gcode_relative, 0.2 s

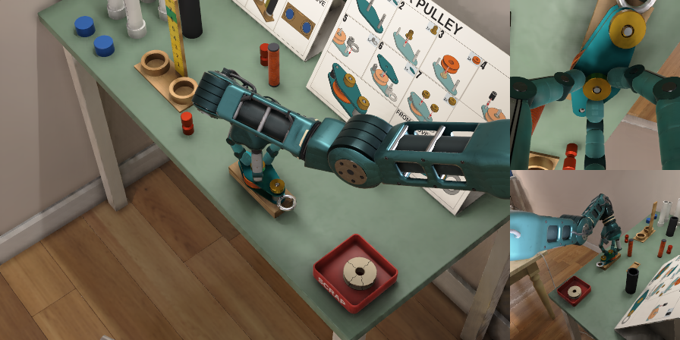R 603 72 65, 0 0 -100, 24 97 0, 25, tips 0 -20 151, 20 11 152, -18 10 152. Base. Camera -105 724 1316, 45 -41 -80, -70 -71 -3

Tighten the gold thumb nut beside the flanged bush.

G91 G1 X0.1 Y0.4 Z-0.6 A0.2 B0.1 C20.1 S29.1
M100 (thumb) 0.0 -2.2 0.1
M100 (index) 0.9 0.5 0.2
